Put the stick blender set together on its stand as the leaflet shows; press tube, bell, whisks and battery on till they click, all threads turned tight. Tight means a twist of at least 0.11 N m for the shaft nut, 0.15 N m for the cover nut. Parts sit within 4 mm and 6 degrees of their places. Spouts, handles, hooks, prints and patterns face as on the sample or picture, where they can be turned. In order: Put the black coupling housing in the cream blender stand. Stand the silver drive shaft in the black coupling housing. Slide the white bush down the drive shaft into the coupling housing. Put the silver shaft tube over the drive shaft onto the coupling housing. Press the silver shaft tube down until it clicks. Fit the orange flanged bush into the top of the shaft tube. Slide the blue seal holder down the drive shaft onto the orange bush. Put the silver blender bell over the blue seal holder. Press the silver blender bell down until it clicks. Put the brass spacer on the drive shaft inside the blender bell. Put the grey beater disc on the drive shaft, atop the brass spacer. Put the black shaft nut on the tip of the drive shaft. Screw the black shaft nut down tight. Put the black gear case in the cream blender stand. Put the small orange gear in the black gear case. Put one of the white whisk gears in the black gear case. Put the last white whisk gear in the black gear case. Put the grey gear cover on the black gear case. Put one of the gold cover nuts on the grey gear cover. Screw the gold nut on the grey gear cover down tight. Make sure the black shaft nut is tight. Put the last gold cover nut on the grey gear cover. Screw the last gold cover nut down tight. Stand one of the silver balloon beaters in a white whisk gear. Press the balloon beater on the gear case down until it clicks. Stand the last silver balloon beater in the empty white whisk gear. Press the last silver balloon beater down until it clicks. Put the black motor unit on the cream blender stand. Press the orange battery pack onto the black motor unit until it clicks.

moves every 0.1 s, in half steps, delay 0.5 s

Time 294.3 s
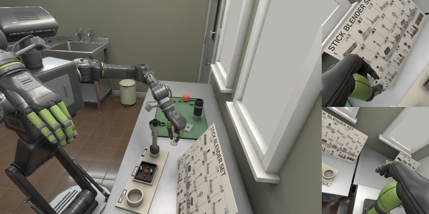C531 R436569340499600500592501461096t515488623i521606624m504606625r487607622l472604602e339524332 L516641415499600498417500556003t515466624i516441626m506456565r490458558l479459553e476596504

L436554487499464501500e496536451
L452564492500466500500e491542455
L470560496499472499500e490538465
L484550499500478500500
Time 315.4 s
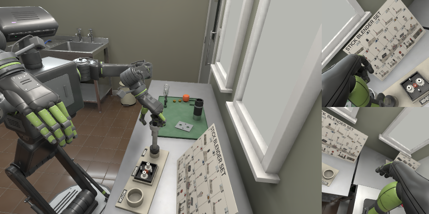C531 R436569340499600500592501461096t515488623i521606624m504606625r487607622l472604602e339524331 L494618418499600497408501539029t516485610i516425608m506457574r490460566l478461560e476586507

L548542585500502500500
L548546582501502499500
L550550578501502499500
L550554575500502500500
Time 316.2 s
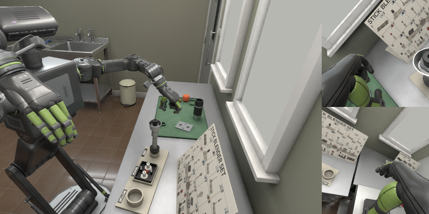C531 R436569340499600500592501461096t515488623i521606624m504606625r487607622l472604602e339524332 L516631457499600498410500543025t517481607i516426607m506456574r490460566l478461560e457591537

L545568562501502499500e504506496
L544570558500504500500e506512491
L538570552
L530572544501502499500
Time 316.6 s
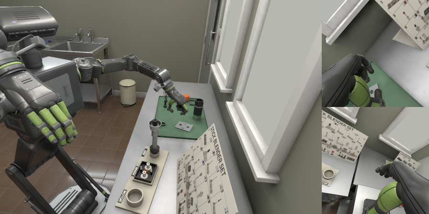C531 R436569340499600500592501461096t515488623i521606624m504606625r487607622l472604602e339524331 L527644473498600499410499544025t517481607i516426607m506456574r490460566l478461560e454593540

L517556528
L507538516
L501516507
hold
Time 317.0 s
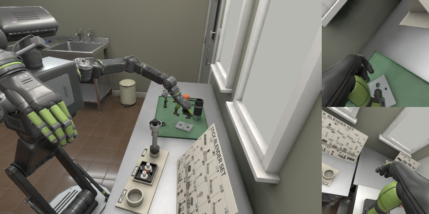C531 R436569340499600500592501461096t515488623i521606624m504606625r487607622l472604602e339524332 L537660486498600499411499546025t517481607i516426607m506456574r490460566l478461560e455596538

L497496497
hold
L499498499
hold
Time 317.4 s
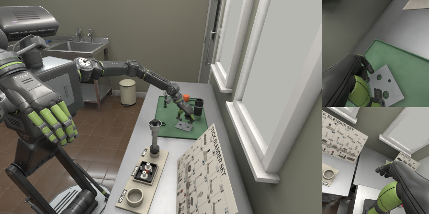C531 R437569340499600500592501461096t515488623i521606624m504606625r487607622l472604602e339524332 L541672492498600499412499547025t517481607i516426607m506456574r490460566l478461560e456600536

L499506499
L496522499
L496532499
L497528500
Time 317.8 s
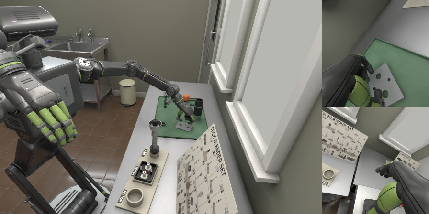C531 R436569340499600500592501461096t515488623i521606624m504606625r487607622l472604602e339524332 L541672492499600499412499547025t517481607i516426607m506456574r490460566l478461560e456600536

L497520500
L496514499
L497508500
L497506500501500499500t501500500
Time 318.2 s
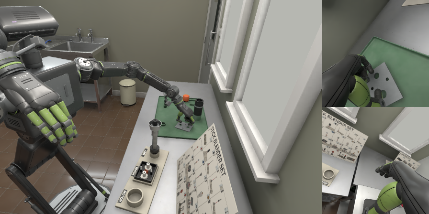C531 R436569340499600500592501461096t515488623i521606624m504606625r487607622l472604602e339524332 L541676492499600499412499547025t517481607i516426607m506456574r490460566l478461560e457602535

hold
hold
Lt501489501i501511501
Lt500499500i500502500
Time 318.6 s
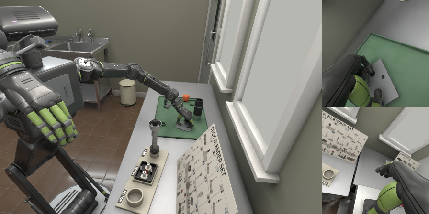C531 R436569340499600500592501461096t515488623i521606624m504606625r487607622l472604602e339524332 L541679492499600499412500547025t517481606i517426607m506456574r490460566l478461560e457603534

Lt500497499i501503499m500500497r500500498l501499498
Lt500497499i500502498r500500497l501499497
Lm500500497
Lm500500497r500500497l501500497
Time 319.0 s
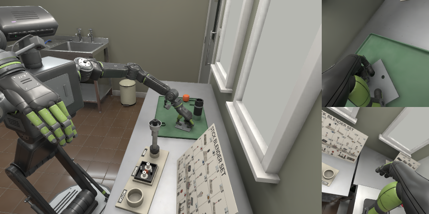C531 R436569340499600500592501461096t515488623i521606624m504606625r487607622l472604602e339524331 L541679492499600499412500547022t517479606i517428608m506456574r490460566l478461560e457603534

Lt501496500i501504500m500500497r500500497
Lm500500497l500500498
Lt501495499m500500497r500500497l500500498
L497500500i500504499m500500497l500500498
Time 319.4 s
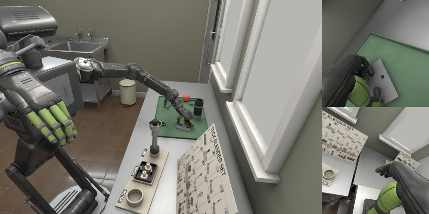C531 R436569340499600500592501461096t515488623i521606624m504606625r487607622l472604602e339524332 L541680492499600499412499547017t517476605i517432607m506456571r490460563l479460557e457603534

L497492500m500500497r500499497l500499498
L499484501m500500497l500499498
L499476501
L496470499m500499498r500499499l500499499
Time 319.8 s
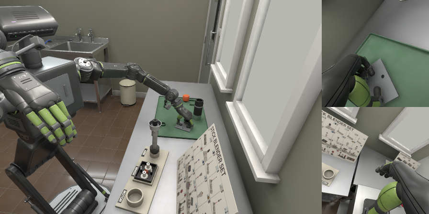C531 R436569340499600500592501461096t515488623i521606624m504606625r487607622l472604602e339524332 L541679492499600499412500547016t517475606i518432607m506456568r490460560l479460554e457603534

L494462497500498500500
L490444493500492500500
L482422485500482500500t499496499r499499499l500499499
L472408475500476500500
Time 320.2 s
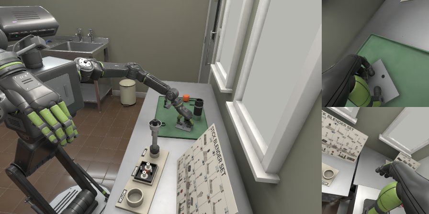C531 R437570340499600500592501461096t515488623i521606624m504606625r487607622l472604602e339524332 L541677492499600500412500547016t517475606i517432608m506456564r490459557l478459552e457602535

L467402468499474501500
L465404459499476501500
L463406452500480500500e504472501
L463414444500482500500e513478493
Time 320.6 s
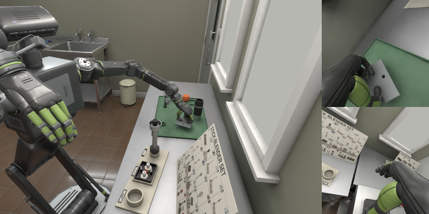C531 R437569340499600500592501461096t515488623i521606624m504606625r487607622l472604602e339524332 L539666490499600499409499541016t517475606i517432608m506455563r490458557l478458551e454598538

L462420439499484501500
L459428431499486501500
L459432422499486501500
L457442418499486501500
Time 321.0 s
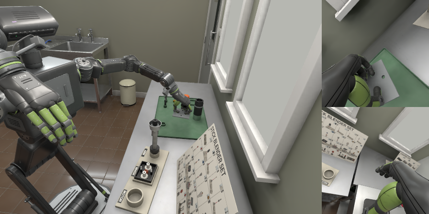C531 R436569340499600500592501461096t515488623i521606624m504606625r487607622l472604602e339524332 L532645482499600499403500524016t516475607i517432608m506455563r490458556l478458551e453592541

L457448415500488500500
L457456412500488500500
L456460408500488500500
L456466405499486501500
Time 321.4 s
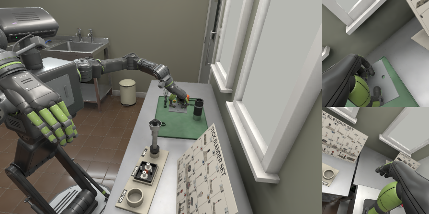C531 R436569340499600500592501461096t515488623i521606624m504606625r487607622l472604602e339525332 L524630467499600498401500512016t516475607i517432608m506455563r490458556l478458551e458590536

L457470407499484501500
L454476407500484500500e541480402
Re501496499 L452480404500482500500e532458399
L453484405500480500500e524440400
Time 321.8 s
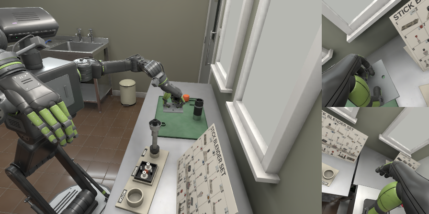C531 R436569340499600500592501461096t515488623i521606624m504606625r487607622l472604602e339525332 L515620448500600498400500503016t516475607i517432608m506455563r490458556l478458551e469589522

L450488408500478500500e514434395
L447498411499474501500e502434390
L445510414499470501500e494444390
L447534428497468500500e486454395
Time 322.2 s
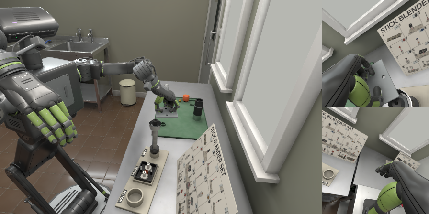C531 R436569340499600500592501461096t515488623i521606624m504606625r487607622l472604602e339524332 L505615427500600498401500490016t516475607i517432608m506455563r490458556l478458551e478583501

L457558446499466499500t500495498i501506498r500499500e483470410
L470572468499464499500e483488424
L482574485497462500500e488512441
L489574494497462500500
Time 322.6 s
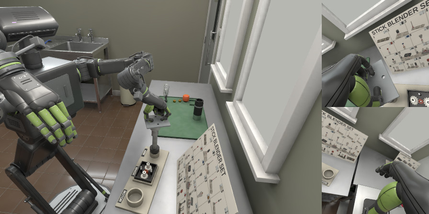C531 R436570340499600500592501461096t515488623i521606624m504606625r487607622l472604602e339525332 L494615407500600498404499471016t516475607i517432608m506455563r490458556l478458551e479570477

L494570497499464501500
L497566500500464500500
L497562500499464499500
L497560500499464499500
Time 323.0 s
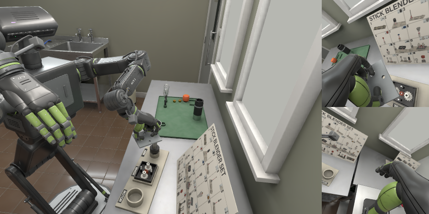C531 R436570339499600500592501461096t515488623i521606624m504606625r487607622l472604602e339524332 L487630399501600498416500446016t516475607i517432608m506455563r490457556l478458551e476567460

L500554500500464500500
L501552501500464500500e489538475
L500552503500464500500e487536476
L500546503499466499500
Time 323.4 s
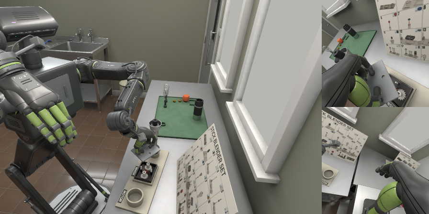C531 R436570340499600500592501461096t515488623i521606624m504606625r487607622l472604602e339524332 L486645398502600498434500425016t516475607i517432608m506455563r490457556l478458551e475578453

L499538501499470499500
L499524501499480501500
L500510503499492501500
hold
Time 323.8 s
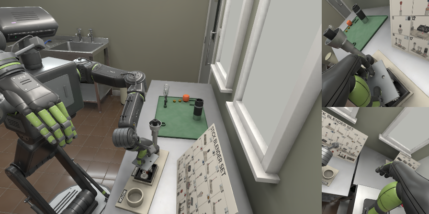C531 R436570339499600500592501461096t515488623i521606624m504606625r487607622l472604602e339525332 L486658398502600499457500410016t516475607i517432608m506455563r490457556l478458551e472587447

hold
hold
L497502503497500492500
L497508503497500483500
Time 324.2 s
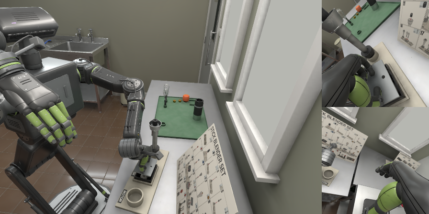C531 R436570339499600500592501461096t515488623i521606624m504606625r487607622l472604602e339525332 L486664397502600499472500404016t516475607i517432608m506455563r490457556l478458551e471593445

L494510503496502482500e499546510
L497508506497500483500e494580523
L501508507497496489500e493562516
L501510504
L500508503
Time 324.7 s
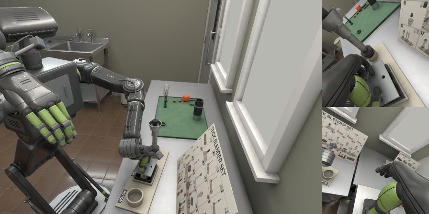C531 R436570339499600500592501461096t515488623i521606624m504606625r487607622l472604602e339525332 L486665397507600498472500404016t516475607i517432608m506455563r490457556l478458551e471593445

L499506501
hold
L497502503
Lt500496499i501505498
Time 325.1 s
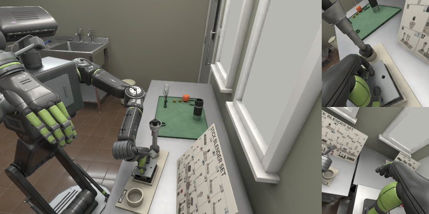C531 R436570340499600500592501461096t515488623i521606624m504606625r487607622l472604602e339525332 L487667398516599496473500404016t516475607i517432608m506455563r490457556l478458551e470605448

Lt500495499
Lt500496499i501504498
Lt500499500i500502500
Lt500501500i500499500
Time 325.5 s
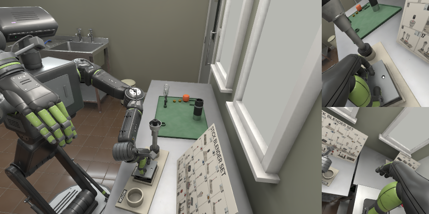C531 R436570339499600500592501461096t515488623i521606624m504606625r487607622l472604602e339525332 L487668398517598496473500404016t516475606i517432608m506455563r490457556l478458551e470605448

Lt499504500i499497500
Lt499506501i499495500
Lt499505501i499495500
hold
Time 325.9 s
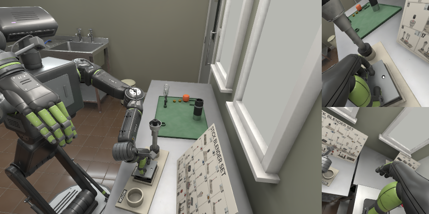C531 R436570340499600500592501461096t515488623i521606624m504606625r487607622l472604602e339524332 L487668398517598495473500404016t517475606i517432608m506455563r490457556l478458551e470605448

Lt500502500i500497500
L500498503t500502500
L500482503i500498501
L499462501t500502501i500500501e507472499
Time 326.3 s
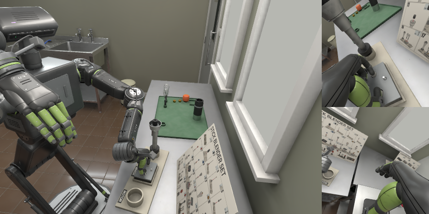C531 R436570339499600500592501461096t515488623i521606624m504606625r487607622l472604602e339524332 L487668398517598496473500404021t516478606i517429608m506455563r490457556l478458551e470605448

L499456501t500500501i500501500m500501505r500500503l500501501e508462497
L497464503t500499500m500501506r500500504l501503503e507466499
L497480503m500500506r500501503l501502506
L500492503m500500506r500502506l501501504
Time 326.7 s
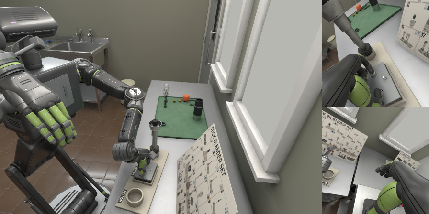C531 R436570339499600500592501461096t515488623i521606624m504606625r487607622l472604602e339524332 L487668398516599496473500404025t516480606i517425608m506455563r490457556l478458551e470605448

Lm500501505l500500502
Lm500501504r500500503l500500502
Lr500500502
Lt501502504i500497506m500500505r500501501
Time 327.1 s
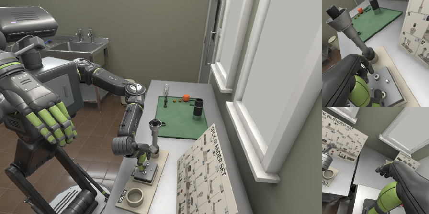C531 R436570340499600500592501461096t515488623i521606624m504606625r487607622l472604602e339525332 L486660398517598496473500404025t516481607i517426608m506456568r490457559l478460553e472598448

Lt501510513i501487514m499495523r500501501
Lt502521517i502475516m499471544r500501501l501500501
Lt499528512i504474509m500446544r500500501
Lt498522504i506486503m501448526l500500501
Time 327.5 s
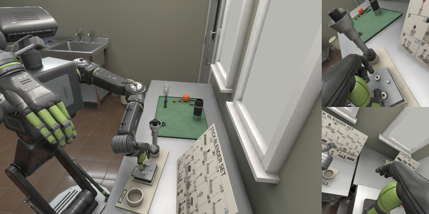C531 R436570339499600500592501461096t515488623i521606624m504606625r487607622l472604602e339525332 L487660398517599496473500404024t516480606i517426608m506457574r490459564l478460557e472598448

Li505494499m502463507l500500501
Lt499504499m501484500
hold
hold
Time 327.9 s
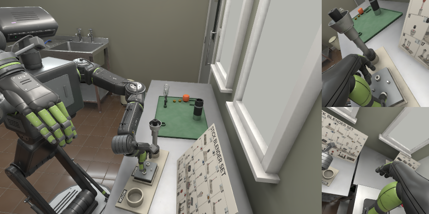C531 R436570340499600500592501461096t515488623i521606624m504606625r487607622l472604602e339525332 L487660398517599496473500404069t518500624i518401625m505431618r490460566l479460558e472598448

Lm500499500
L499494501500506500500t500491501i501506499m500510500
L501484501500518500500t500488501i501509499m500512500e507472507
L506474500500528500500t500486501m500512500e510456507
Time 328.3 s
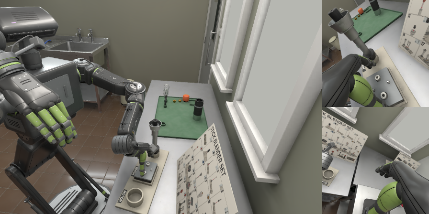C531 R436570339499600500592501461096t515488623i521606624m504606625r487607622l472604602e339525332 L487660398517599496473500404096t515512623i523399626m506394625r490460566l478460559e472598448

L507468499500532500500t500487500i500510500m500512500e510458510
L506466497500534500500t500487500i500514500m500512500
L507464496500534500500t500487500i500513500m500512500
L508460491500534500500t500488500i500512500m500512500
L510458490500534500500t500490500i500510500m500512500
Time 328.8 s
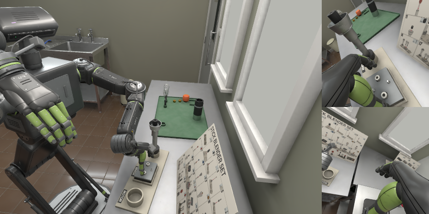C531 R436570339499600500592501461096t515488623i521606624m504606625r487607622l472604602e339524332 L487658397516598494464501407082t515502624i524407625m506404625r490460566l478460559e473593449

L511454489500534500500t500492500i500505500m500505500
L513450487500534500500t500498500i500504500m500505500
L514444486500532500500t500497500m500503500
L517436483499532499500m500502500e501454518
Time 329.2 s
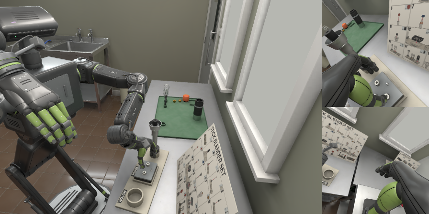C531 R436570340499600500592501461096t515488623i521606624m504606625r487607622l472604602e339524332 L489651396514599490442500419052t515487624i524421625m506418625r490460566l478460559e475586453

L518430482497534500500m500501500
L520426483500534500500t500497500i500502500m500502500
L523424486500534500500t500499500i500501500m500501500
L521428487500534500500i500499500
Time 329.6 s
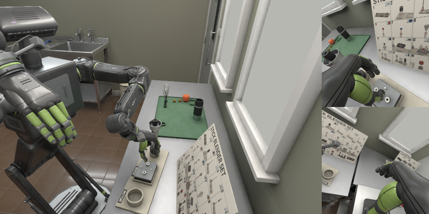C531 R436570340499600500592501461096t515488623i521606624m504606625r487607622l472604602e339524332 L491641392511599487423500437036t515479624i524429625m506428625r490460566l478460559e476578457

L517438491500532500500t500501500i500499500
L511452497500526500500e499474521
L504468501497516500500
L500484503499508499500
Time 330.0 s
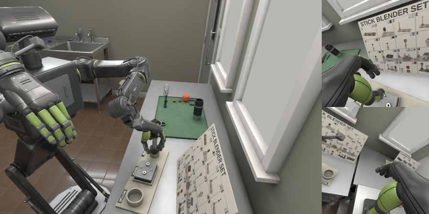C531 R436570340499600500592501461096t515488623i521606624m504606625r487607622l472604602e339525332 L496625388507598484409500458031t515476624i524431625m506430625r490460566l478460559e476569462

L499494501500502500500
hold
hold
B500502500
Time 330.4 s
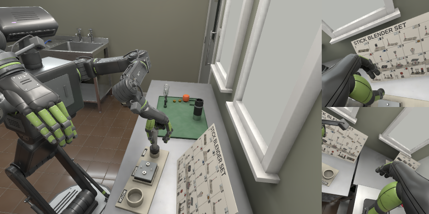C531 R436570340499600500592501461096t515488623i521606624m504606625r487607622l472604602e339524332 L499613386504598483402500479032t515477624i524430625m506430625r490460566l478460559e476564466

B500509500
B500521500
B500534500
B500545501
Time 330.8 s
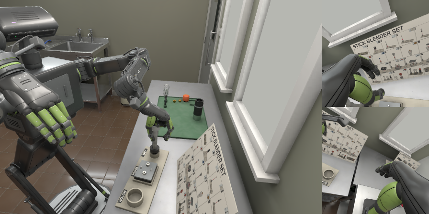C531 R436570339499600500592501461096t515488623i521606624m504606625r487607622l472604602e339524332 L499612385503598483402500481032t515477624i524430625m506430625r490460566l478460559e476563466

B501553501
B501558501
B500559500
B500558501
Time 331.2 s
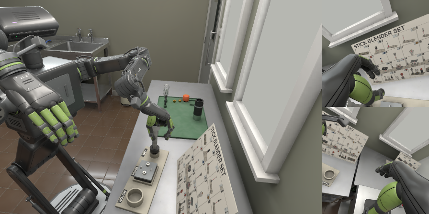C531 R438570343499600500592501461096t515488623i521606624m504606625r487607622l472604602e342524340 L501612389503599483402500481032t515477624i524430625m506430625r490460566l478460559e480564475

B500553501
B500546501
L497498500 B500537500
B501527500
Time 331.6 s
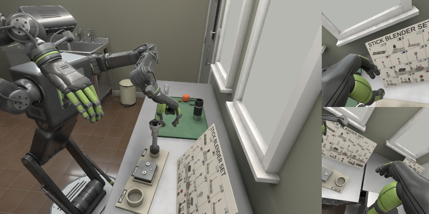C531 R449569368499600499592501461096t515488623i521606624m504606625r487607622l472604602e352524362 L512613414503598482402499480032t515477624i524430625m506430625r490460566l478460559e489564497

B501514500
hold
hold
hold
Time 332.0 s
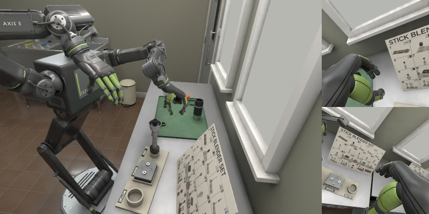C531 R458569389499600499592501461096t515488623i521606624m504606625r487607622l472604602e361524381 L520612435503598482402500480032t515477624i524430625m506430625r490460566l478460559e497563516

hold
hold
hold
hold
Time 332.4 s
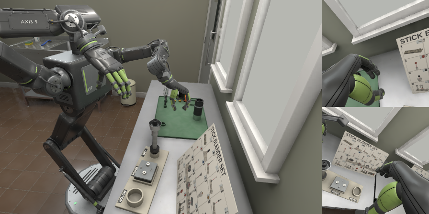C531 R460570393499600500592501461096t515488623i521606624m504606625r487607622l472604602e362525384 L523613439503598482402499480032t515477624i524430625m506430625r490460566l478460559e499563519

hold
hold
hold
L503498525500508500500
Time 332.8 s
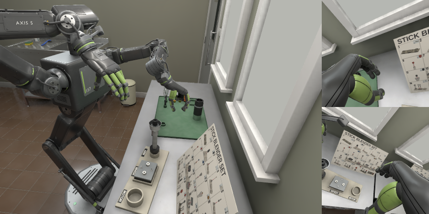C531 R459570392499600500592501461096t515488623i521606624m504606625r487607622l472604602e362524384 L522612439503598483402500480032t515477624i524430625m506430625r490460566l478460559e499563520

L511498551501518501500
L524508578503526500500
L531518593503534500500
L534526596503536500500e498524619
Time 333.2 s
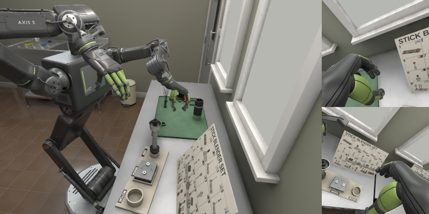C531 R460570392499600500592501461096t515488623i521606624m504606625r487607622l472604602e362524384 L522613439503598483402500480032t515477624i524430625m506430625r490460566l478460559e499563520

L534530596503534500500e488524615
L531532596503534500500e479528612
L527534597503534500500e471528606
L524536597504534499500e465530598
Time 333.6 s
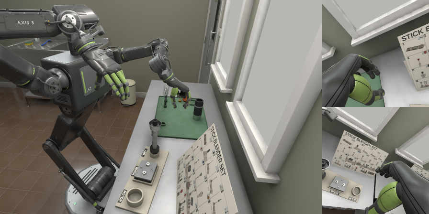C531 R460570392499600500592501461096t515488623i521606624m504606625r487607622l472604602e362524384 L526614451501599484400500495032t515477624i524430625m506430625r490460566l478460559e501567539

L522536598504534499500
L517538599504534499500
L513540598504532499500
L510540598504532499500
